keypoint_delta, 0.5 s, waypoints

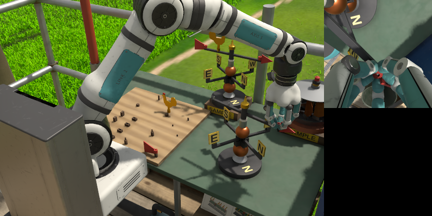R 337 658 905, 1 100 0, 69 -1 -73, 8, tips 0 -11 145, 10 -3 146, 7 9 146, -8 11 146, -12 -3 146. Base. Camera 901, -3 54 84, 100 5 0

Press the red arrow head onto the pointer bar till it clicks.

R500504500504500493493500505t500513492i479507485m486482485r513482486l521505486 B500500500
